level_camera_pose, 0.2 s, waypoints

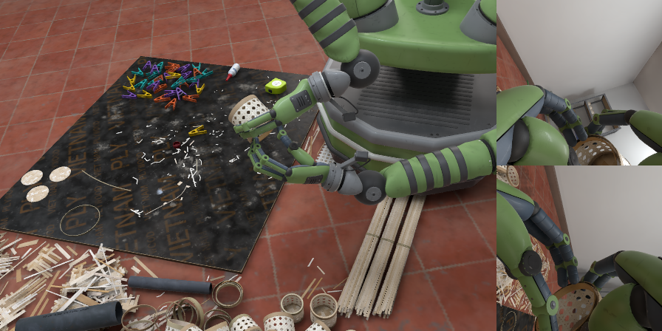R -48 631 801, -70 56 45, -63 -17 -76, 88, tips 14 -11 145, 23 91 144, 6 93 145. L -22 647 765, -61 -39 69, 73 4 68, 62, tips 15 -2 145, 24 -79 144, 6 -79 143. Camera 1101, -7 69 72, 99 11 0
R488658450430556545437483424088t500500500i500500500m500500500 L494662441439461569573504568062t500500500i500500500m500500500

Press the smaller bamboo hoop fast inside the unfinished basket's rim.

R488658450430556545438483424072t503538505i498467494m499480497 L494661443439461569574504567061t499500500i499500500m500500501
